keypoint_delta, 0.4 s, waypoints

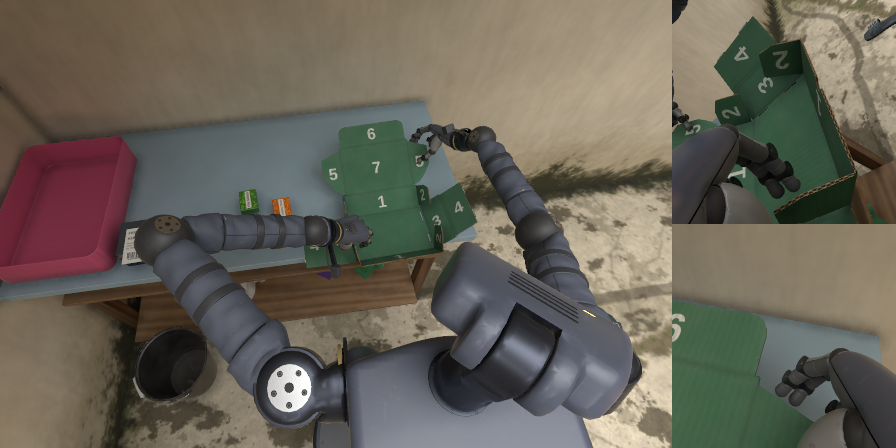R 243 870 811, -58 82 0, -13 -8 99, 62, tips 15 8 124, 24 85 125, 6 85 125, -10 40 66, -21 39 59. L 33 895 482, -1 98 22, -94 7 -34, 27, tips 15 -24 125, 24 -65 126, 6 -68 125, -10 -40 66, -21 -39 59. Base. Camera 972, -2 85 52, 100 2 0

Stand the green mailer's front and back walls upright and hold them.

R500501500t500501500i500500500m500500500r500500500l500500500 L500501500515498506485500495t500492500i500511499m500508500r500500500l499499499 B500500500
